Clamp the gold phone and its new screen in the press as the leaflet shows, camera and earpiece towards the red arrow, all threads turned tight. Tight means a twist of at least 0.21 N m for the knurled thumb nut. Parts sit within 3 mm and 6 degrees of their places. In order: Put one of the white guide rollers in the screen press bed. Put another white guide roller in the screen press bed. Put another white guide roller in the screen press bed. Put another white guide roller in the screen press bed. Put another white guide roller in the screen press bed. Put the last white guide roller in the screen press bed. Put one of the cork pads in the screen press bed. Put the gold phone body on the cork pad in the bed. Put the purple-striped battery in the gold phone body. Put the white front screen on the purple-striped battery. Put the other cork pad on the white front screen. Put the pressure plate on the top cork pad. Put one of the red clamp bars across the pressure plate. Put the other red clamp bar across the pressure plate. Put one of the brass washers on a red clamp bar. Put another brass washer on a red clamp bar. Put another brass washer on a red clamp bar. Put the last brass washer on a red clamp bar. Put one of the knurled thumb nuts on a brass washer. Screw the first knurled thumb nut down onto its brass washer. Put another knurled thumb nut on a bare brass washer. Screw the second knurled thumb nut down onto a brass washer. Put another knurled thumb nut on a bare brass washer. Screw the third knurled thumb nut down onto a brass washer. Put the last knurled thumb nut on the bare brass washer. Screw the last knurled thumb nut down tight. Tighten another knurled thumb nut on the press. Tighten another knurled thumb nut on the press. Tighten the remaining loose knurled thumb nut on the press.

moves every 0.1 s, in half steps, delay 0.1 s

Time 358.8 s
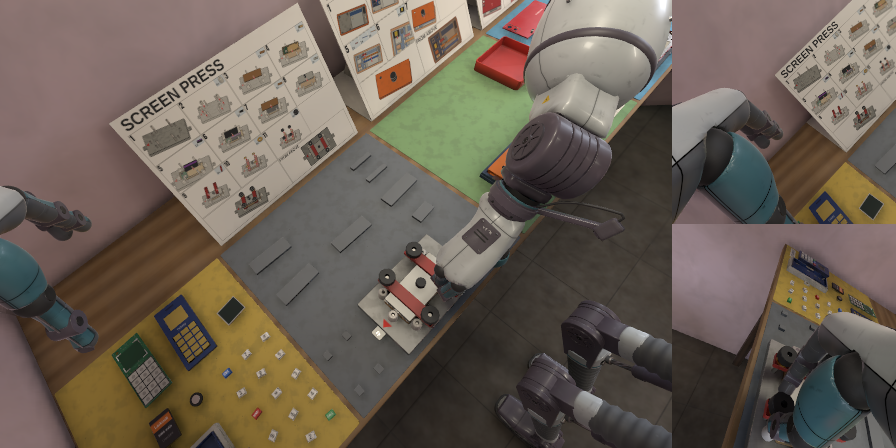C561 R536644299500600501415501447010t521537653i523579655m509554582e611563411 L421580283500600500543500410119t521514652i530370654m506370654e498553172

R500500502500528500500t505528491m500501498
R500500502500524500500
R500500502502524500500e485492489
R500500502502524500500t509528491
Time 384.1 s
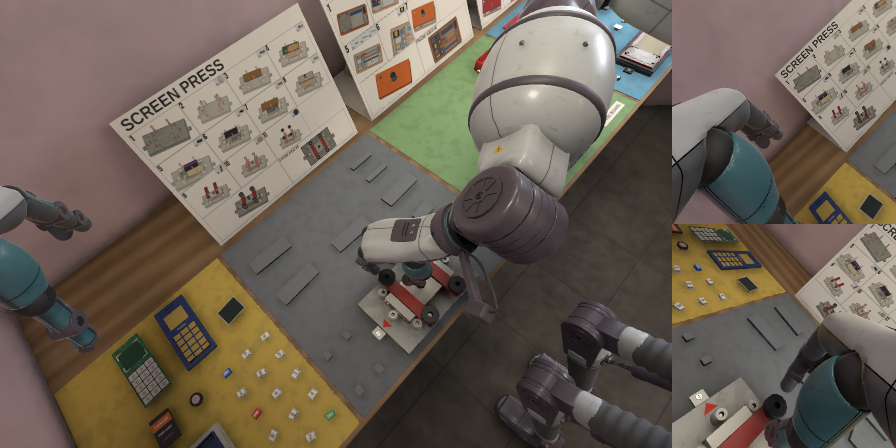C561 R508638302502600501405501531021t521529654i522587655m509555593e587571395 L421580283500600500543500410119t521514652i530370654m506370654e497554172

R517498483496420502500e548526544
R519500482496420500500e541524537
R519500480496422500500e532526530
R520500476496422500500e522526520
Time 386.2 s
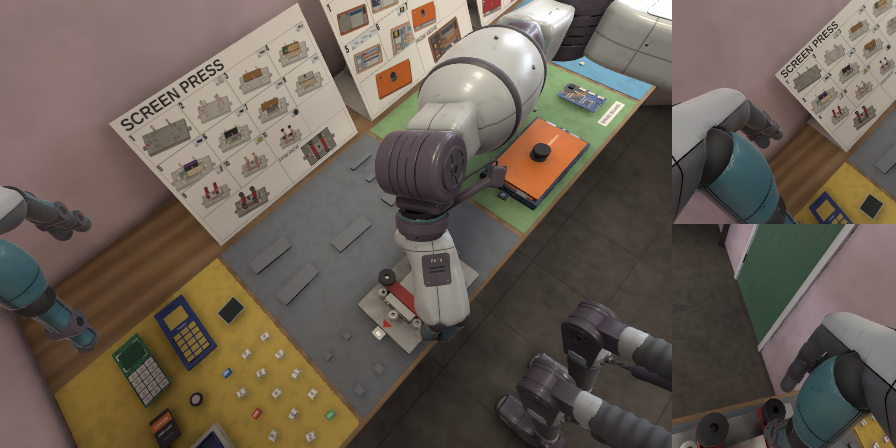C561 R523638286500600500506500400021t521529654i522587655m509555593e588596398 L421580283500600500543500410119t521514652i530370654m506370654e497554172

R500522500502498502500
R498524502
R500516502
R500508500
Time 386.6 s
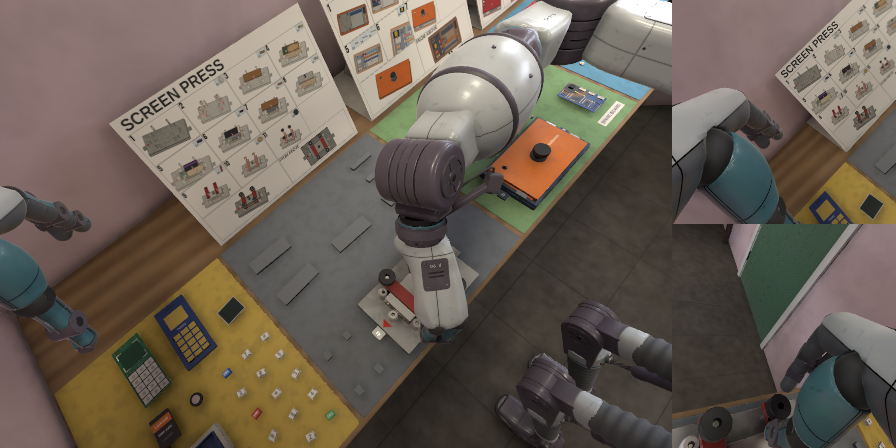C561 R523642286500600501507501400021t521529654i522587655m509555593e588598397 L421580283500600500543500410119t521514652i530370654m506370654e497554172

hold
Rt500503500i500497500
Rt500507500i500494500
Rt500510500i501491500
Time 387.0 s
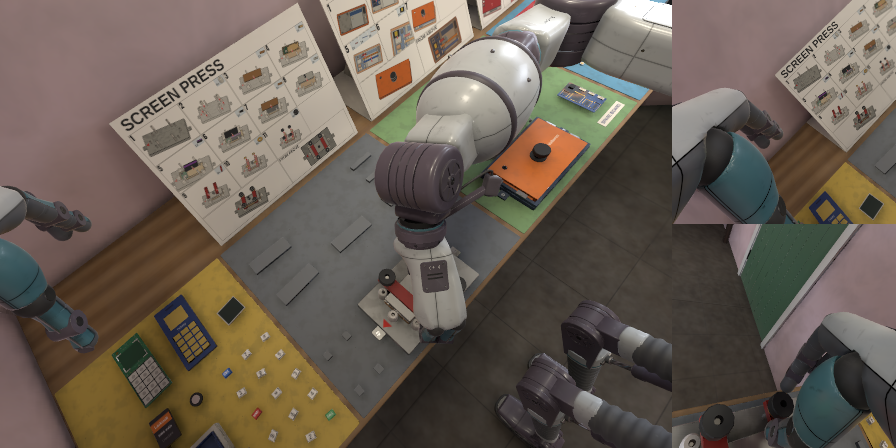C561 R523643286500600501507501400019t521531654i523586655m509555593e588599397 L421580283500600500543500410119t521514652i530370654m506370654e498554172

Rt500510500i501492500
Rt500501499i500498499
Rt501511496i502487496m500500498
Rt502522492i504477492m500499496
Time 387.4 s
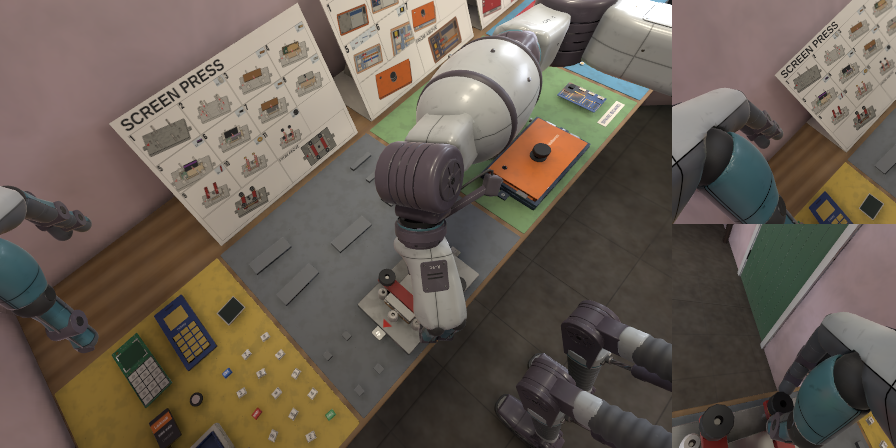C561 R523643286500600501507501400012t521536654i523582655m509555593e588598397 L421580283500600500543500410119t521514652i530370654m506370654e497554172

Rt503529490i505470489
Rm500500496
Rm500500496
Ri505472490m500500496
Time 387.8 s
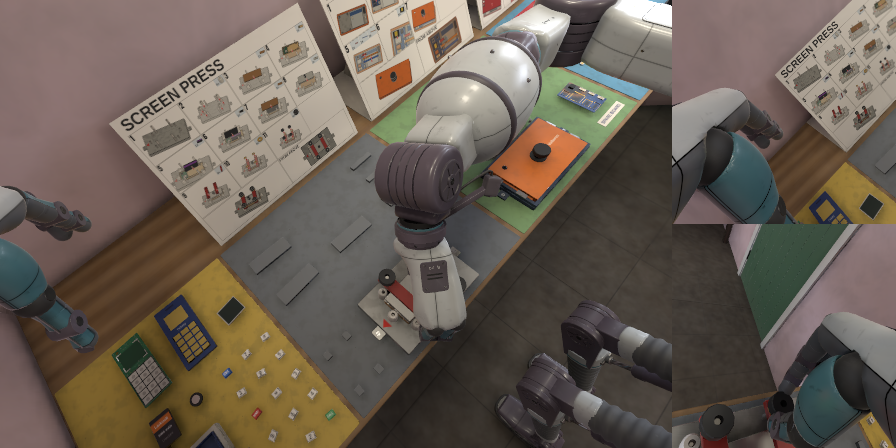C561 R523644286500600501507501400010t521537653i523580655m509554588e588599397 L421580283500600500543500410119t521514652i530370654m506370654e497554172

Rm500500496
hold
R500500500500504500500m500500496
R500500500500518500500
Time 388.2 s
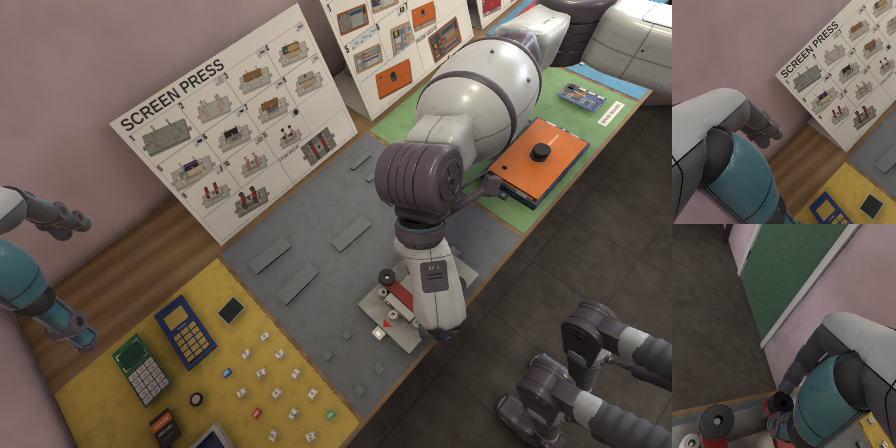C561 R523644286500600501506501400010t521537653i524580655m509555583e588599398 L421580283500600500543500410119t521514652i530370654m506370654e497554172

R500498500500530500500m500500497e518478519
R500498500500532500500t504528490m500501498
R500498502500528500500
R500500502500524500500
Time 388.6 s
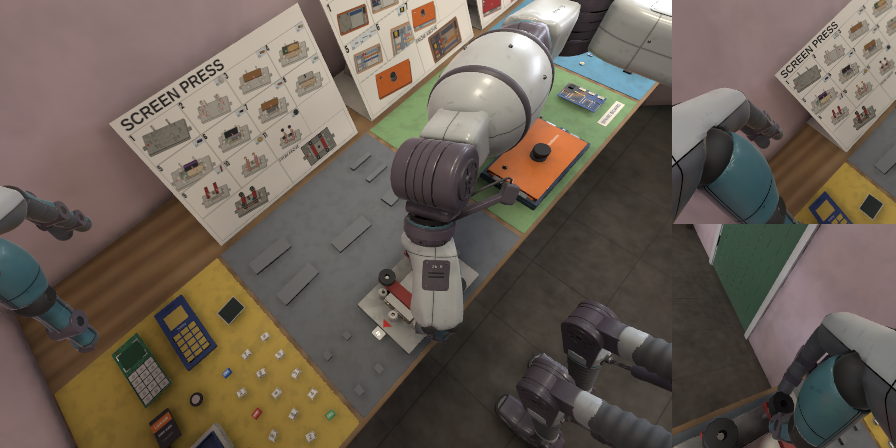C561 R523644286500600501487501401010t519537653i524580655m509555580e590595400 L421580283500600500543500410119t521514652i530370654m506370654e497554173

R500500500500524500500t507528491m500501499
R500498500500524502500
R498498502500524502500e513476511
R500500500500524500500
